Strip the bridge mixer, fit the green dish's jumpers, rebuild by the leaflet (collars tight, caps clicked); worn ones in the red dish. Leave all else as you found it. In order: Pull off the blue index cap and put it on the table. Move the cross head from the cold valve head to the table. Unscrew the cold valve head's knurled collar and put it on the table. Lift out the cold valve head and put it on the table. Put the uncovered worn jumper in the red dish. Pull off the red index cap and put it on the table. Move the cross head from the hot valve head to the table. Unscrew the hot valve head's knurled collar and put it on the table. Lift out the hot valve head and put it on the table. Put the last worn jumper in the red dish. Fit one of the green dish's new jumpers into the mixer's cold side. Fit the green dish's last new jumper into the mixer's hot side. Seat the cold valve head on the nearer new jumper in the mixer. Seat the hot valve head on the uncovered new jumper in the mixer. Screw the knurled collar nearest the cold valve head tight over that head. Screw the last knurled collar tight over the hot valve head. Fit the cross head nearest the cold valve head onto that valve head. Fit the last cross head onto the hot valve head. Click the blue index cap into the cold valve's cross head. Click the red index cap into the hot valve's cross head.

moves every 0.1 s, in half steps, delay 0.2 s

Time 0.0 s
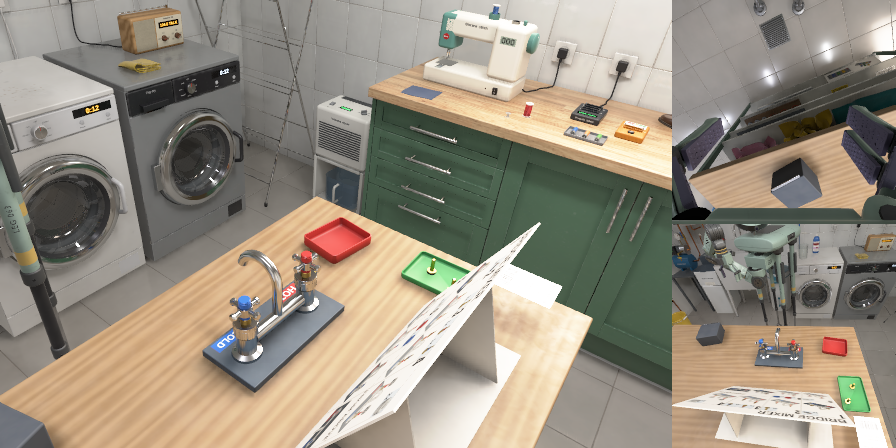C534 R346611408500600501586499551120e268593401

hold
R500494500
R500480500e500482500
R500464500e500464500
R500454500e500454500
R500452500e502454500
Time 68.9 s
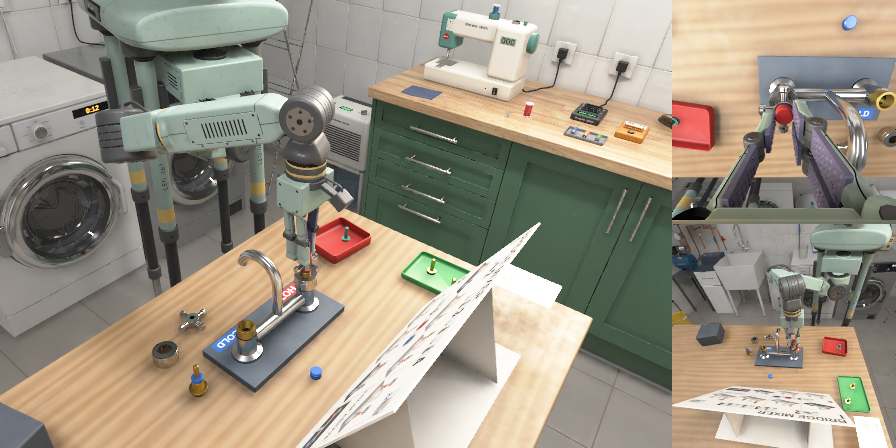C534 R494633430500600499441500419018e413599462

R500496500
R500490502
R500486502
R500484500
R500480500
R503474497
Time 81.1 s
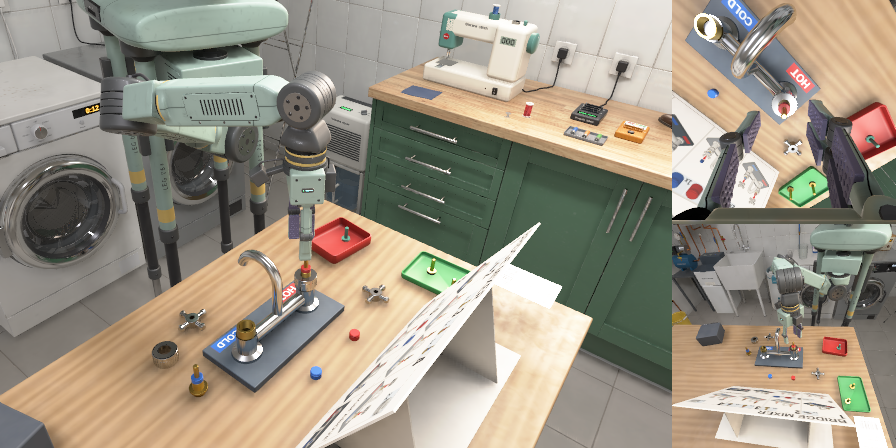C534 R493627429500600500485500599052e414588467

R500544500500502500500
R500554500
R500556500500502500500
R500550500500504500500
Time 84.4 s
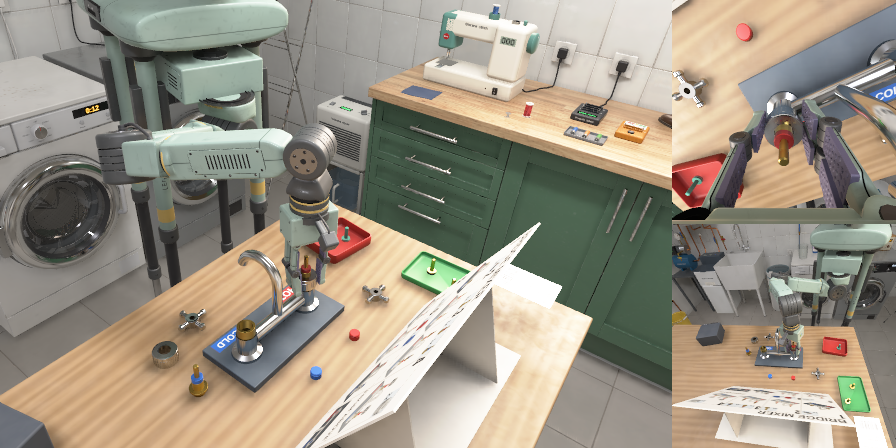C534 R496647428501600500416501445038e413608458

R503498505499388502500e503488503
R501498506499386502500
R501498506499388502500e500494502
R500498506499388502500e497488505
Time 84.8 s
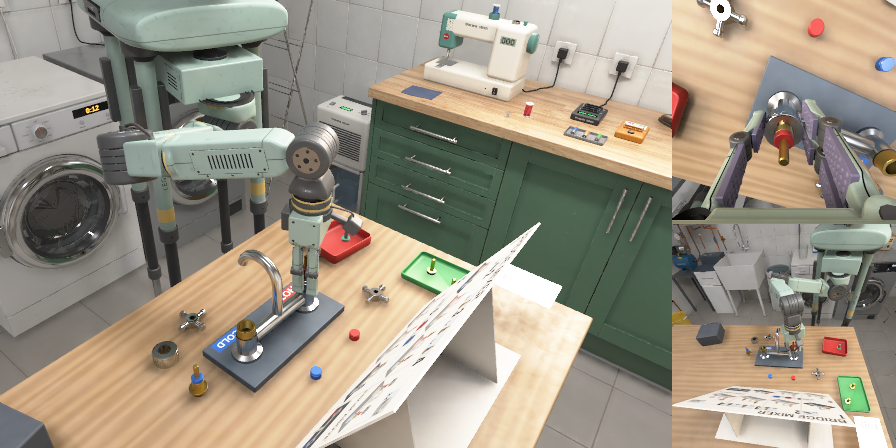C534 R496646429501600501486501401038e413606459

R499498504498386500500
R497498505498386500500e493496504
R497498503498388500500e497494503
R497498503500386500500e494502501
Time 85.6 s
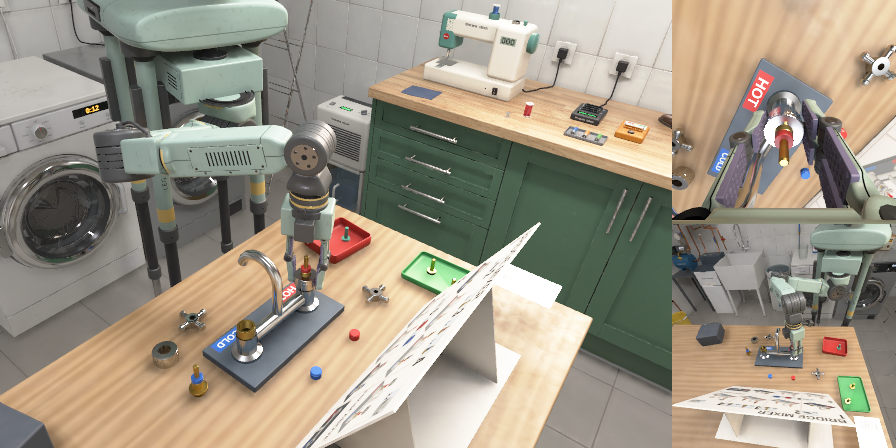C534 R495646431500600500600500498038e412606459

R497498497499394502500
R500498498499434502500
hold
hold
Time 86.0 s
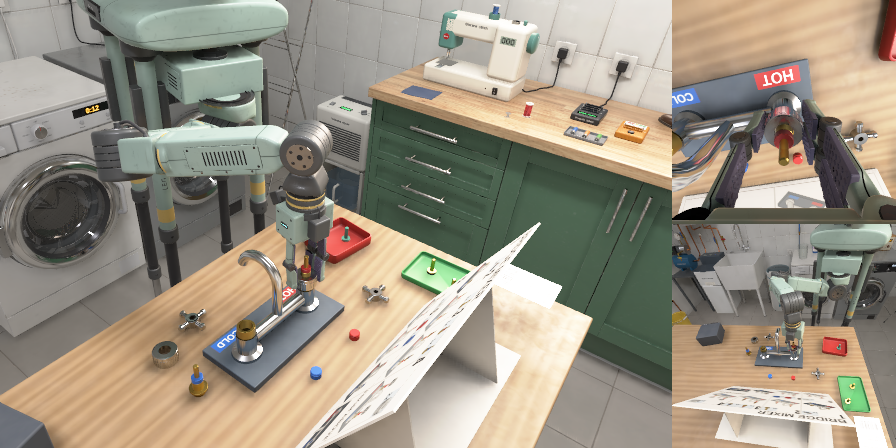C534 R494646430501600500570499572038e411607460

hold
R500500500500500500500
hold
hold
hold
R500500500
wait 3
R500500500500500500510
R500500500500500500508
hold
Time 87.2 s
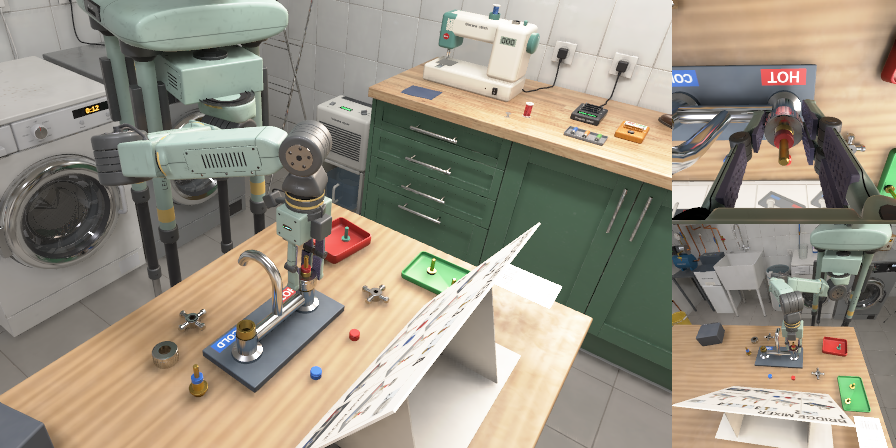C534 R494646430501600500561499579038e411608459

hold
R500500500500510500500
R502500501499552502500
R505500503498594500500
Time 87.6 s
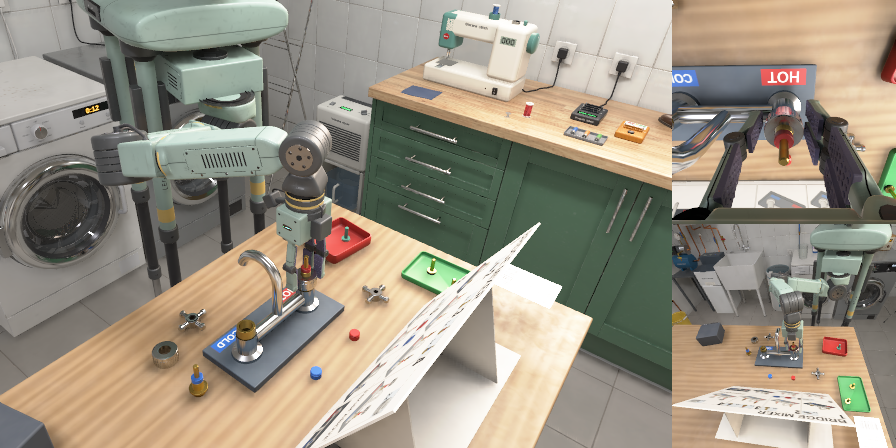C534 R494646430501600501561499579047e411608459

R507498504500612500500
R507498502500616498500
R506500500500614498500
R506500499500616498500e504462516
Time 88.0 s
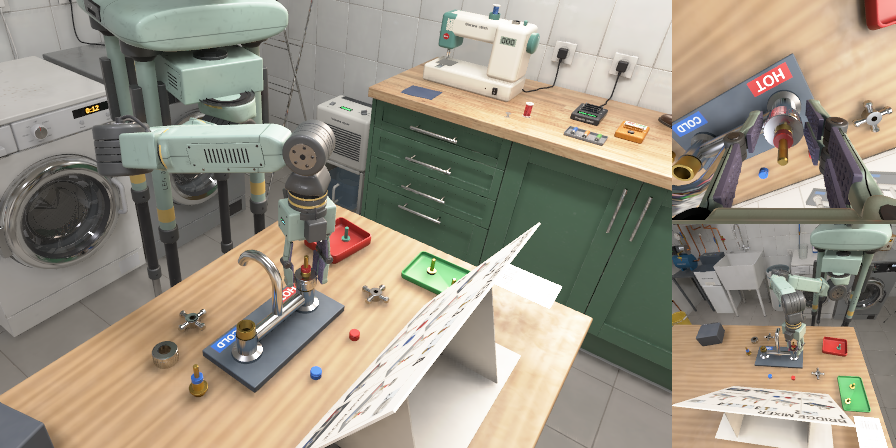C534 R495646431500600500595500532047e411603461

R505500497500614498500e505484505
R505498497500614498500
R505500495500614498500e505502497
R503500495500614498500e503508495
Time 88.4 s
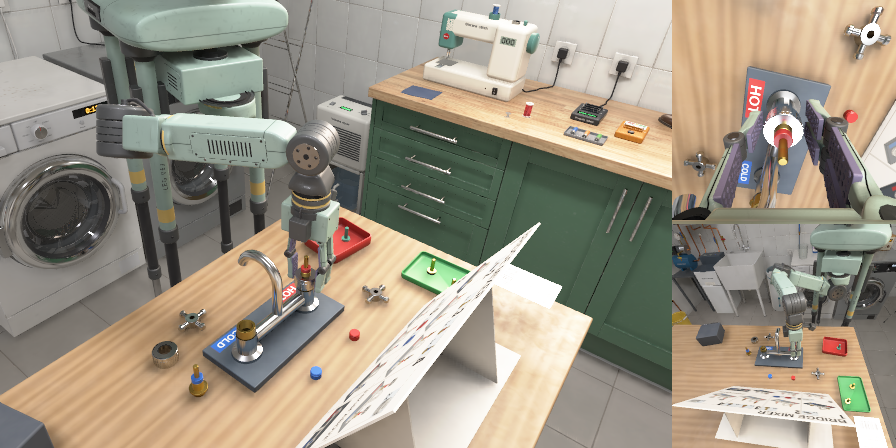C534 R496646431500600500586500449047e412598463

R503500495500614498500
R500500494500614498500e502500500
R499500494500614498500
R496502493500616498500e499508496
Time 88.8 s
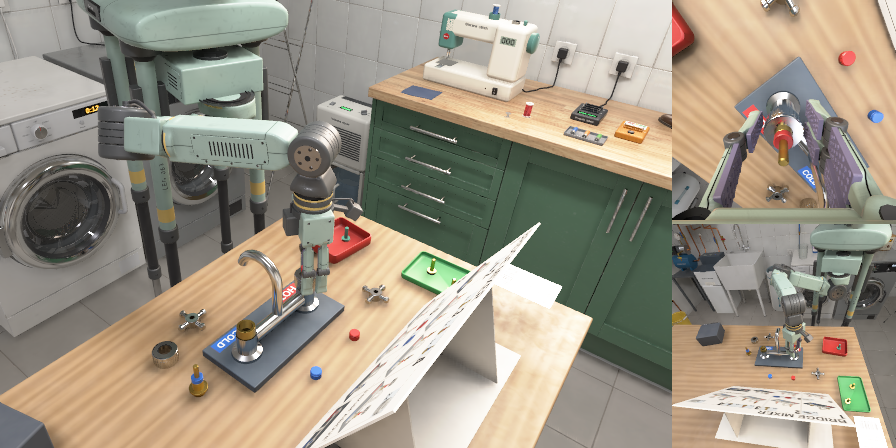C534 R497646429500600500518500402047e413597463

R496498493500616500500
R497500497500614498500e498504499
R495500497500616498500e496502501
R493502498500614498500e495498503
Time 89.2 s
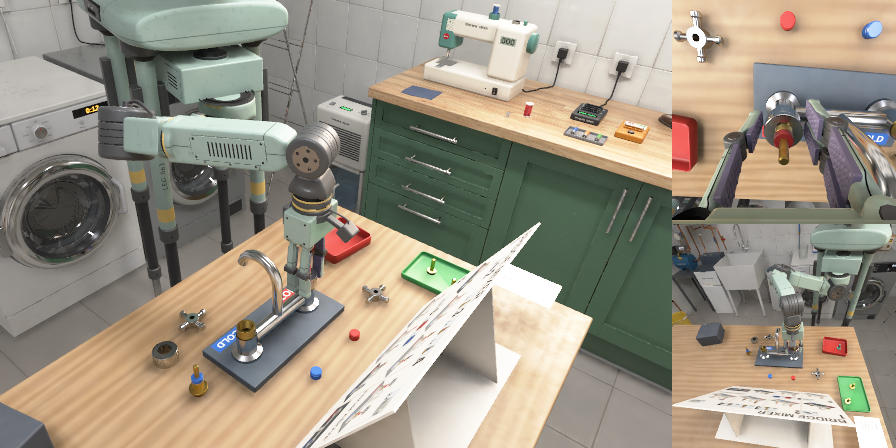C534 R496646428500600500438500422047e413597462

R493500498500612500500e496500501
R494500501500616500500e495496503
R494500501500616498500e494504501
R494498501500612498500e495500503
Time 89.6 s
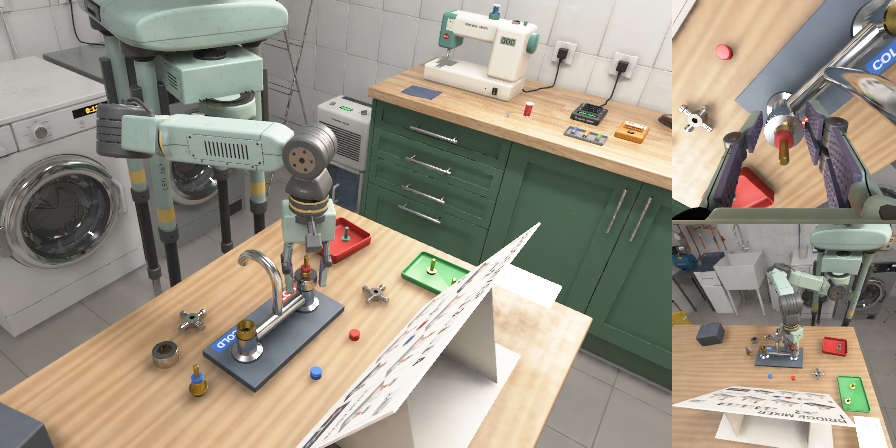C534 R495646428500600500400500496047e412597463

R495500503500614500500e496506499
R495500505500616500500
R498500507500614498500
R498498507500604498487e496484509
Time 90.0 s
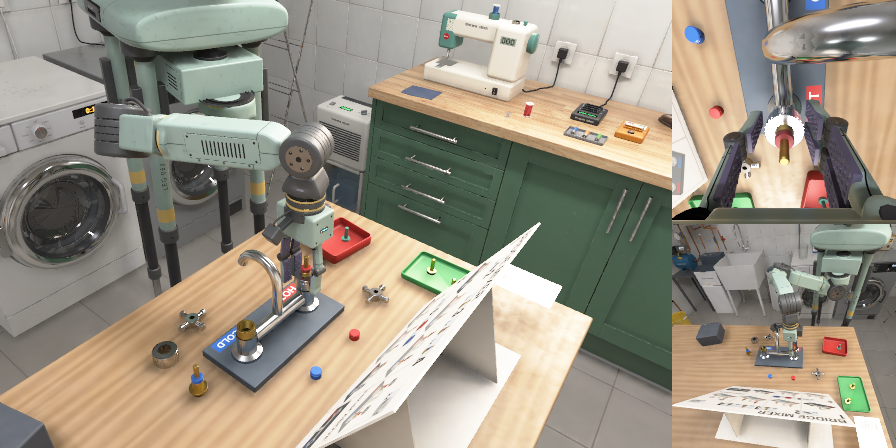C534 R494646428500600500433500574047e411597463

R499500504500562500500
R500502500
hold
hold
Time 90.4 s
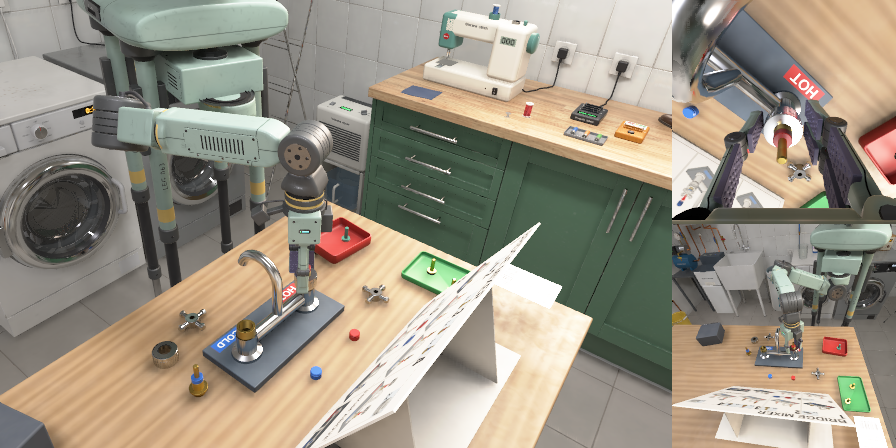C534 R493646429500600500495500600043e410594465

hold
R501500498500490500500
R501500496500448500500
R503498495500406500500
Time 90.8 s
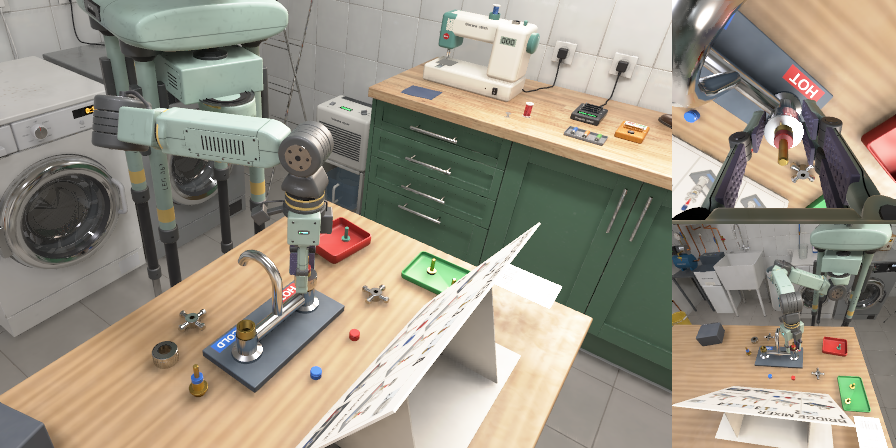C534 R493646429500600500496500600039e411594465

R505498495500388500500e503540481
R505498495500384502500
R505498497500386502500
R507500496500386500500
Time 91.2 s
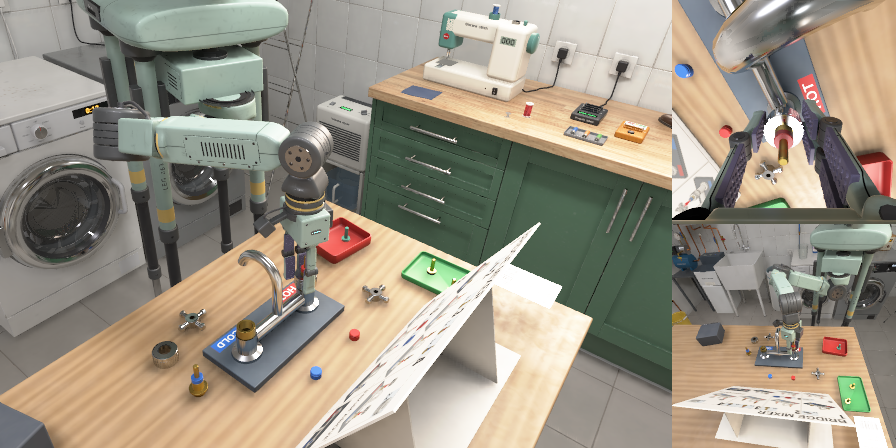C534 R493646428500600500442500582039e411600462

R508500498502386500500
R508500500500386502500e507504496
R506500500500384502500e506498499
R507498502500386500500
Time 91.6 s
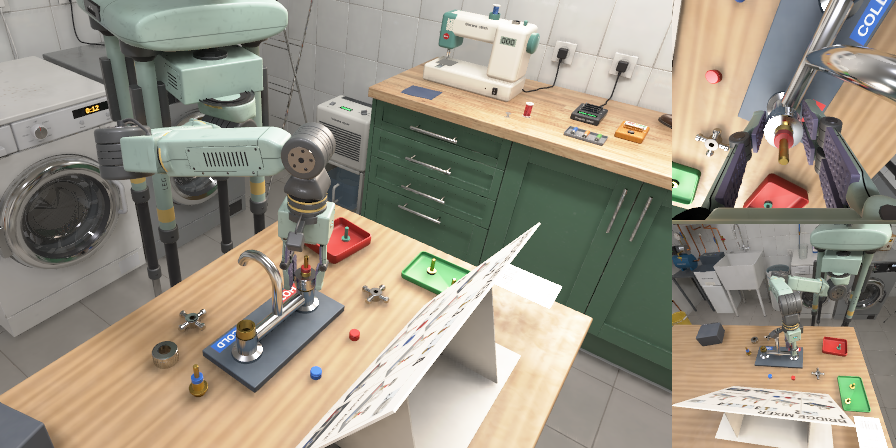C534 R495646428500600500400500510039e412606459

R505498505500388502500e506498499
R505498505500384502500
R503498505500384500500e502500500
R501498506500386500500e497490505
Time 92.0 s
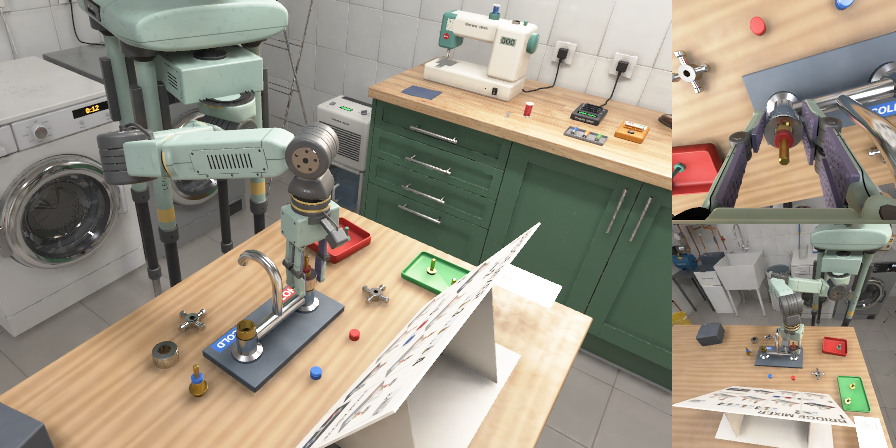C534 R496646428500600500428500431039e414606459

R500500506500386500500
R500500506500388502500e499494502
R497500505500388502500e497492503
R497500505500386502500
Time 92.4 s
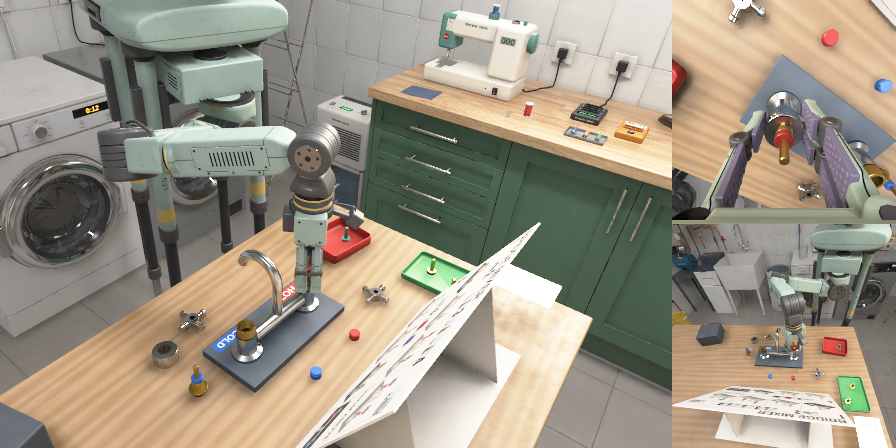C534 R497646429500600500506500400039e414607459

R495500503500386502500e495496503
R495500503500386502500
R494500501500384502500e495498503
R494498500500384502500e497494503
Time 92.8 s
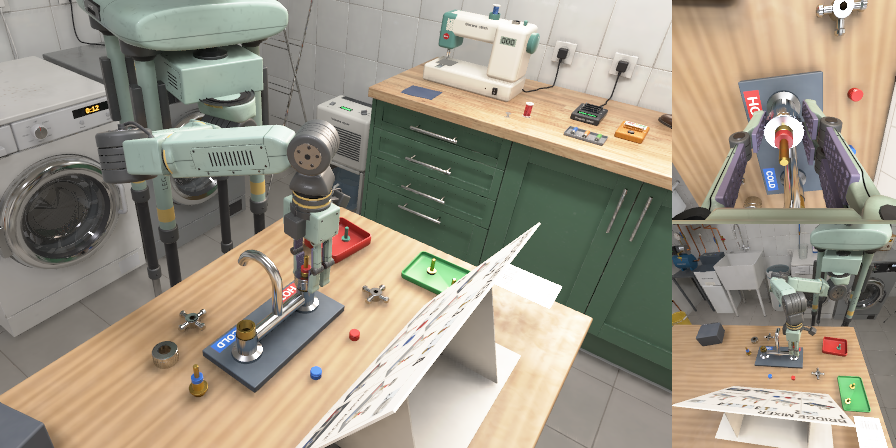C534 R496646431500600500579500438039e413606459

R493500498500386502500
R495500497500388502500e499494502
R495500495500384502500
R497500495499398502500e500508498
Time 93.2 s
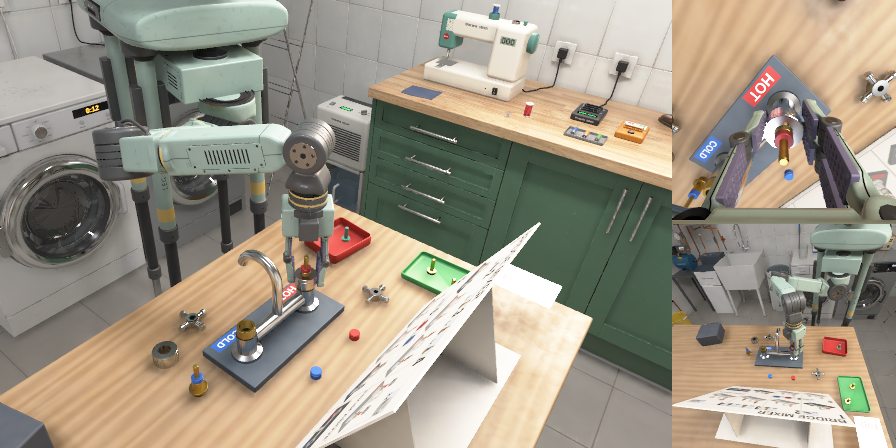C534 R495646431500600500598500520039e411607459

R499500496499438502500
R500500498498478500500
hold
hold
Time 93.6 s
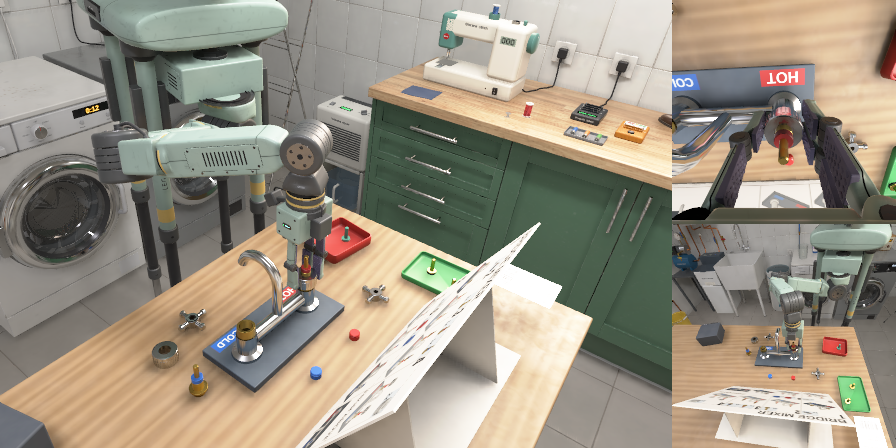C534 R493646430500600500563500578039e411607459

R502500500500500500510
R502500500500500500508
hold
hold
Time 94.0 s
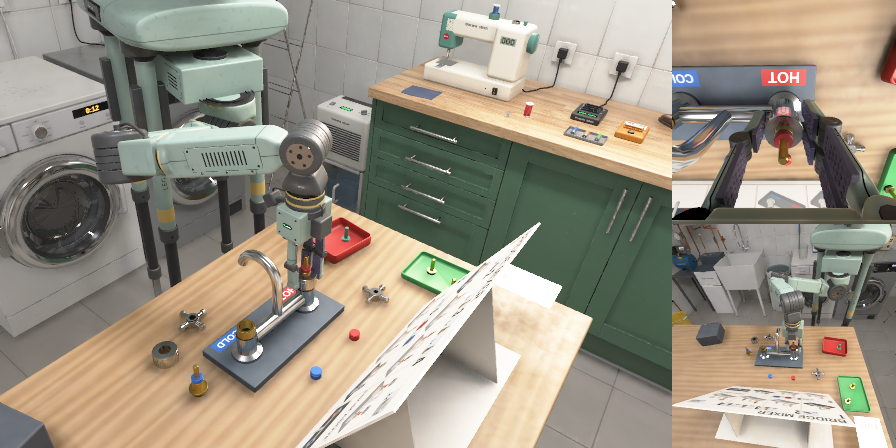C534 R494646430500600500561499579041e411607459

R500500500498512500500
R502500501500552500500
R503500503500594500500
R505500503500612500500
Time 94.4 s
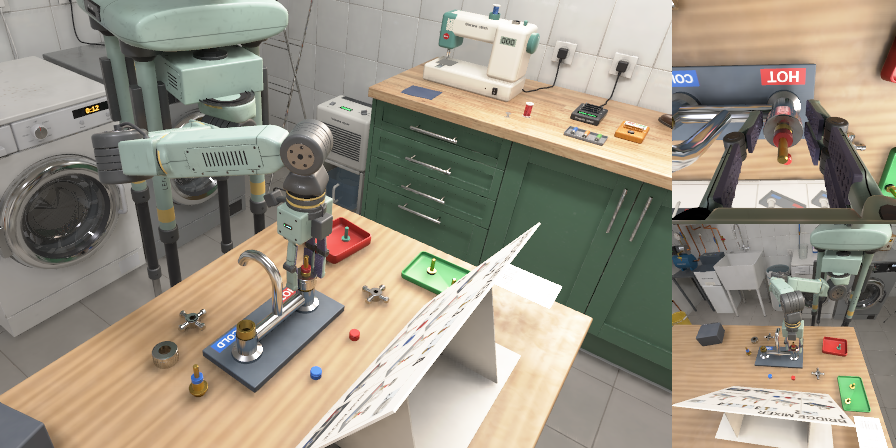C534 R494646430500600500564500577047e411607459

R507498502500614498500
R506500500500614498500
R506500499500616498500
R505500497500616498500e505484505
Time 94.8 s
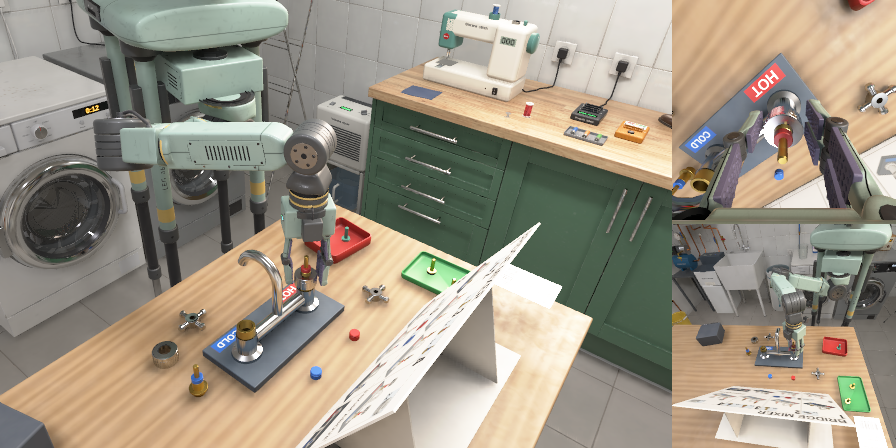C534 R495646431500600500599500512047e411601461

R505498497500614498500
R505500497500612498500e506498499
R503500495500614498500e505504497
R502500493500614498500e503508495
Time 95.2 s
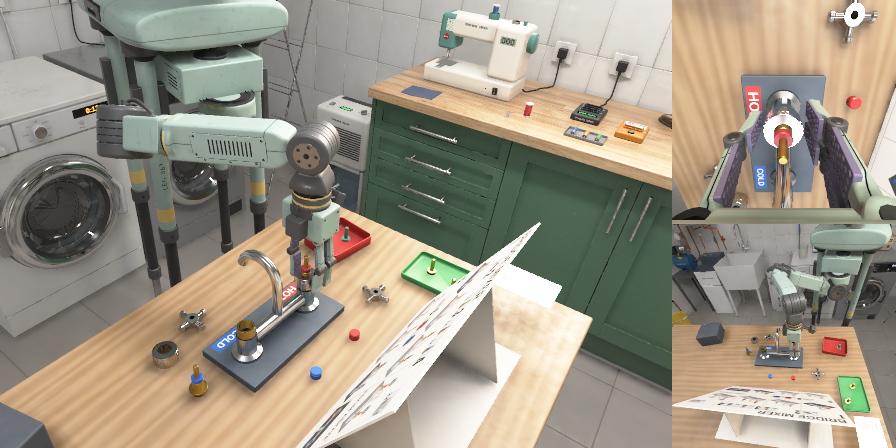C534 R496646430500600500573500432047e412596463

R500500494500614498500e503504497
R499500494500616498500e502498500
R496500493500616498500e500502498
R497498495500616498500e499494502
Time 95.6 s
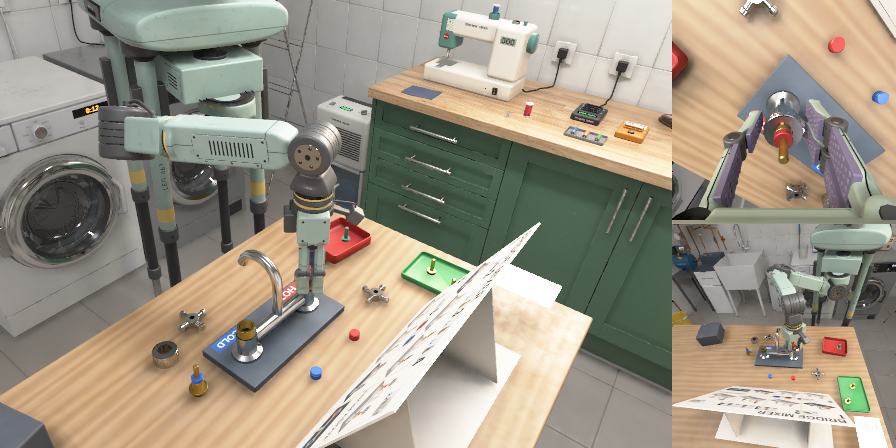C534 R497646429500600500497500400047e413598462

R497500495500616498500e498502500
R495500497500614500500e499498502
R495500497500614500500e498506499
R494500500500612498500e494500501
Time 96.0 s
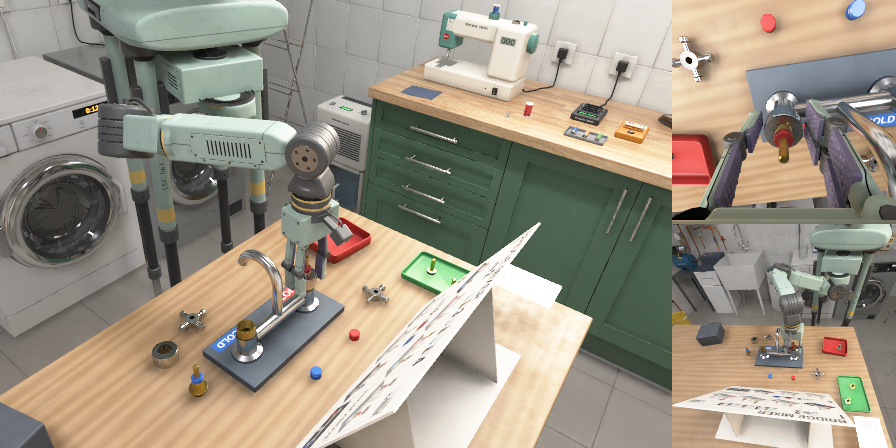C534 R496646428500600500422500437047e413597462

R494502500500614498500e493498504
R494500501500614500500e495500503
R495500503500616500500e495494505
R495500503500616498500e494500501
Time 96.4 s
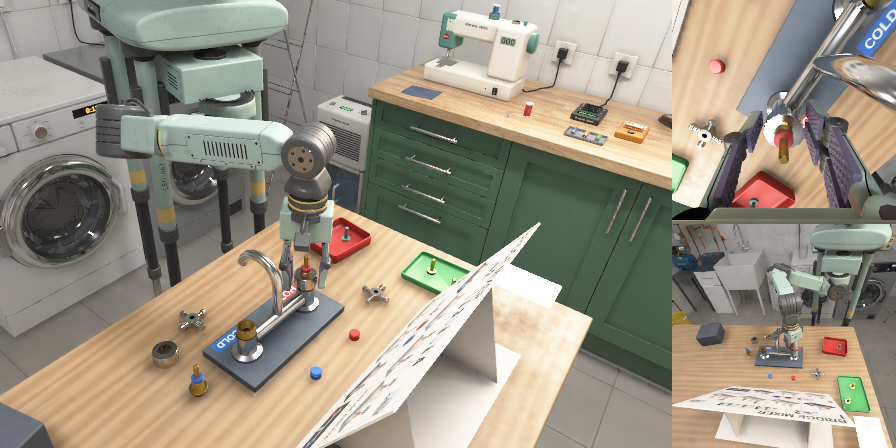C534 R495646428500600500402500517047e412597463

R495498505500616498500
R497500505500614500500e496486509
R498500507500602500487e498502500
R499502504500564500500
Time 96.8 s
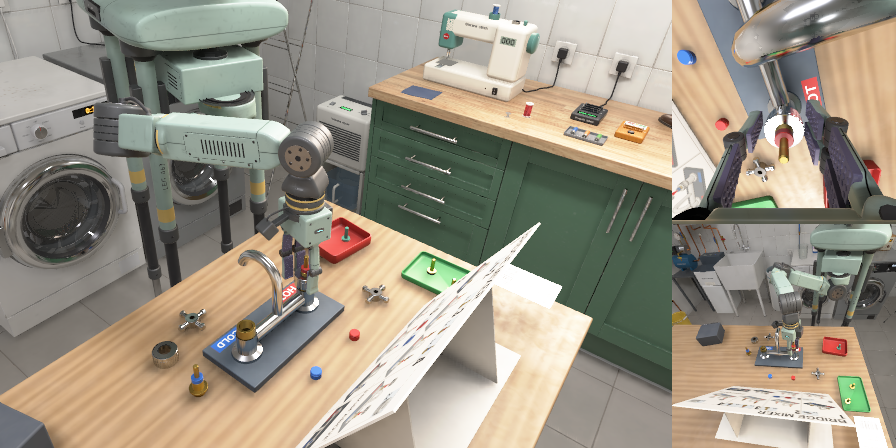C534 R493646429500600500459500591047e411595464

hold
hold
R500500500500500500500
hold
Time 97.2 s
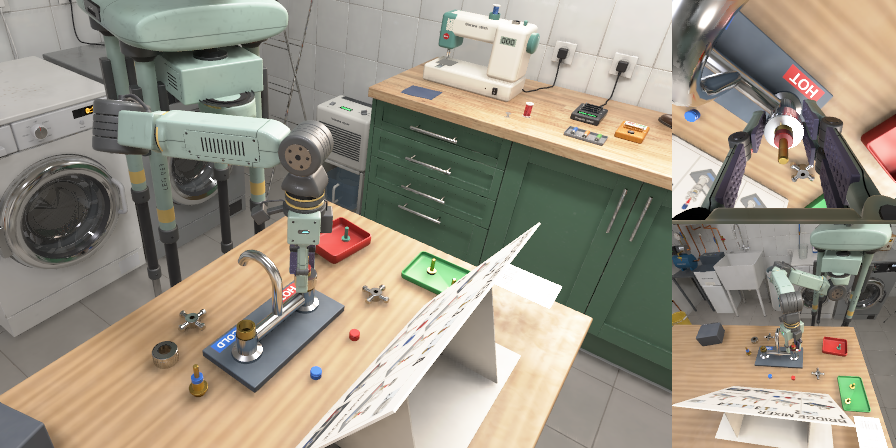C534 R493646429500600500496500600040e410596464

R502500500500490500494
R501498498500448500500
R503498495500406500500
R503498495500390500500e503540481
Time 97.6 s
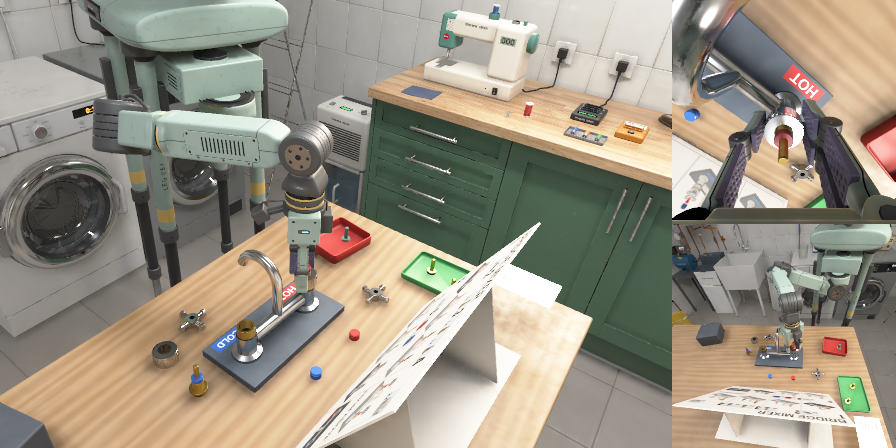C534 R493646429500600500494500600039e410596464

R505498495500384502500
R505498497500386502500
R507498496500388500500
R508498498502386501500e507506496
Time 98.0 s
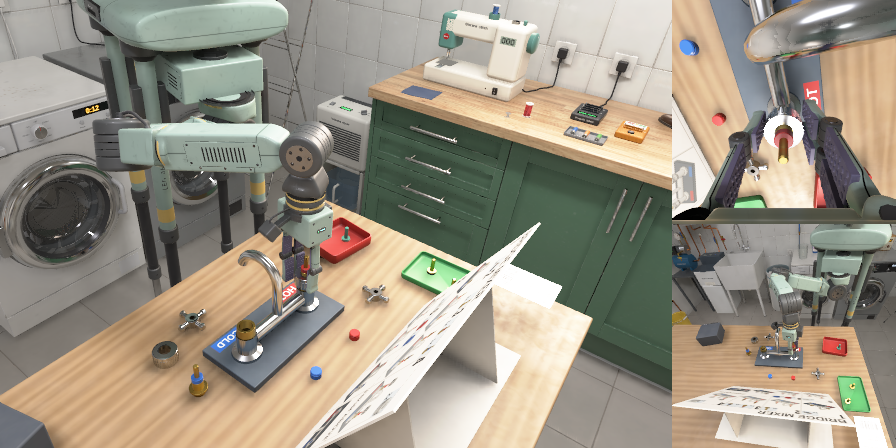C534 R494646428500600500426500567039e411603461

R508498500502384501500e508498498
R506498500500384502500
R507498502500384500500e504498499
R505498503500386500500
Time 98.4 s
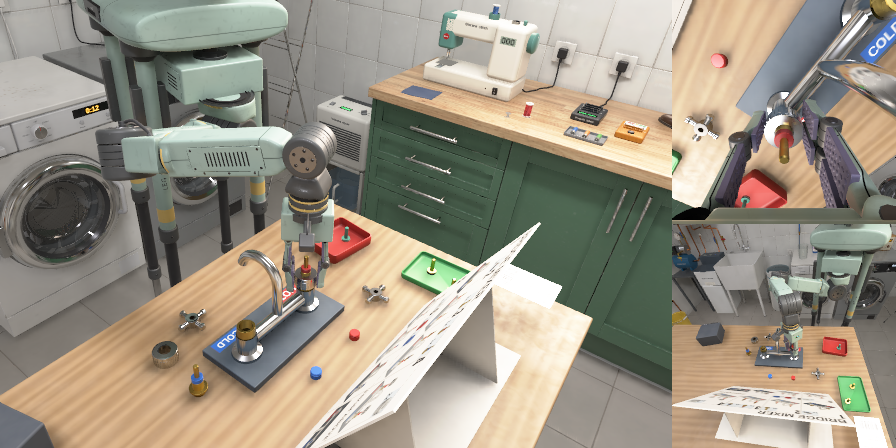C534 R495646428500600500401500488039e413606459

R505498505500384500500e503506497
R503498505500384502500e502494501
R501500506500384502500
R501498506500386500500e499494502
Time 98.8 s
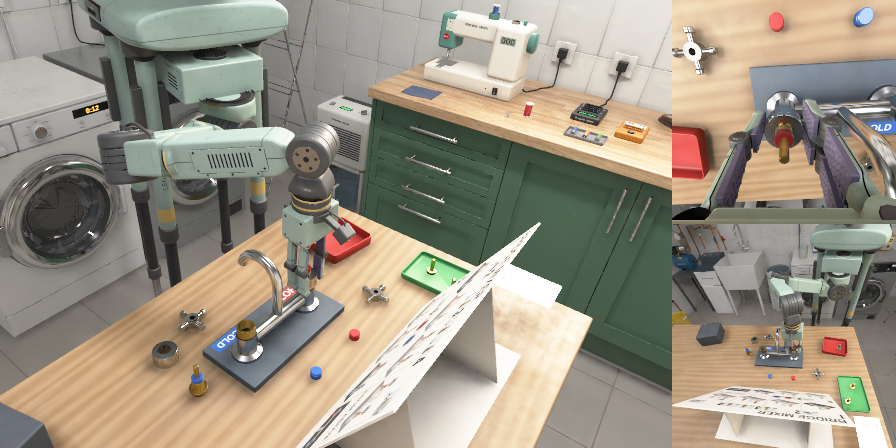C534 R496646428500600500444501417039e414607458

R500498506500384500500e495490505
R497500505500384500500
R497500505500384502500e497496503
R495500503500386502500
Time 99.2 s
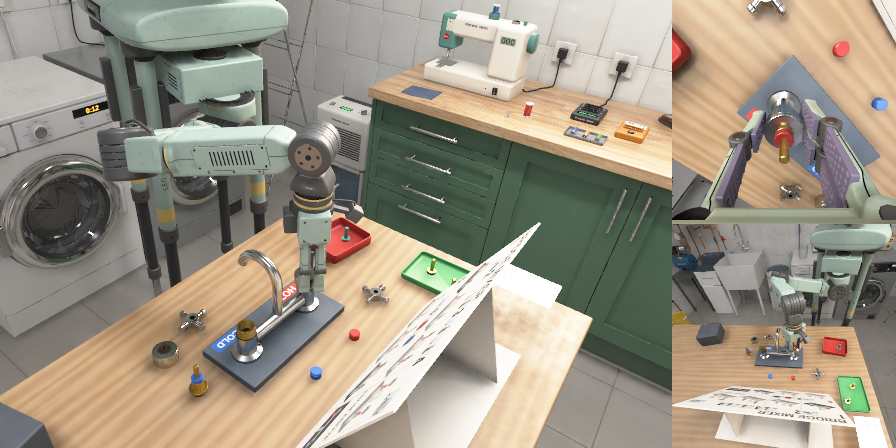C534 R497646430500600500526500403039e413605459

R495500503500386502500e496500501
R494500501500384502500e491490506
R494500500500386502500
R493500498500386502500e497496503
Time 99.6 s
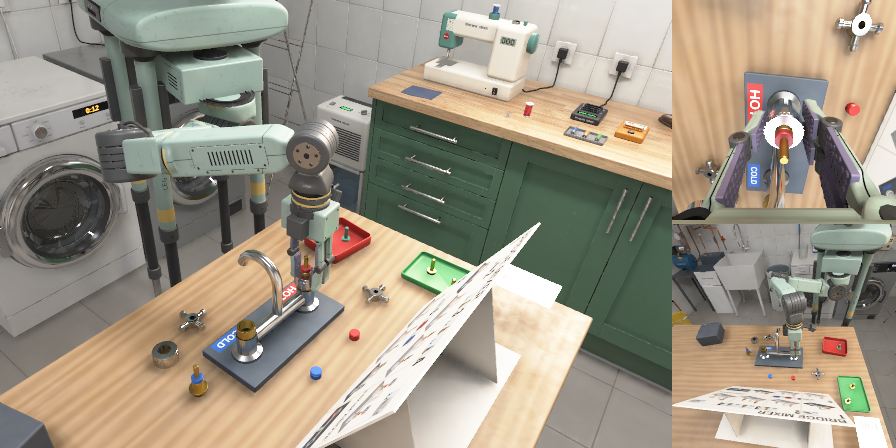C534 R496646431500600500591500458039e412606459

R495500497500386502500e497496503
R495500495500386502500
R497500495499396502500
R499500496498440500500
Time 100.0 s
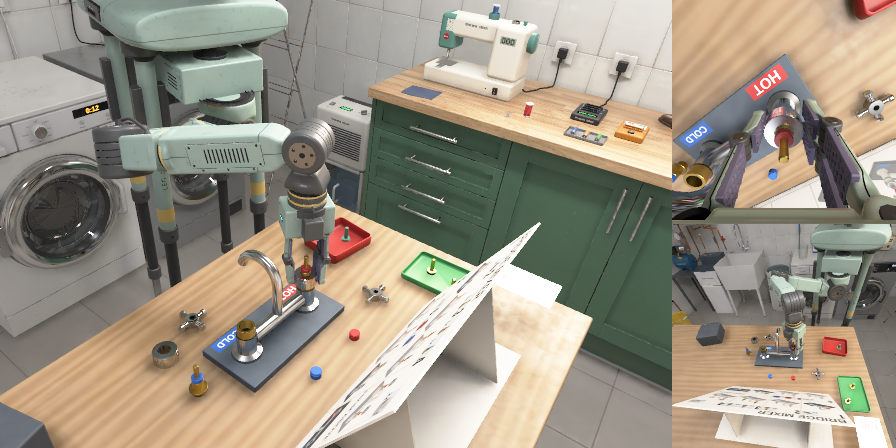C534 R494646431500600500592500540039e411606460

R500500498498478500500
hold
hold
R502500500500500500510
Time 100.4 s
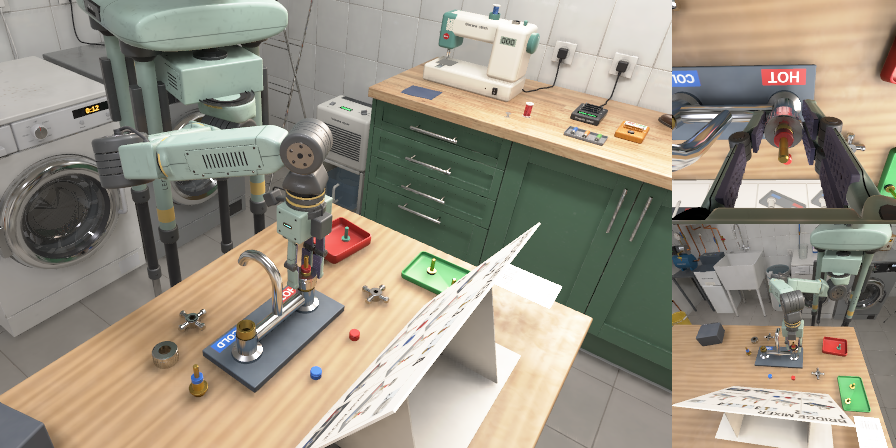C534 R493646430500600500561500579039e411609459

R502500500500500500507
hold
hold
R500500500500512500500
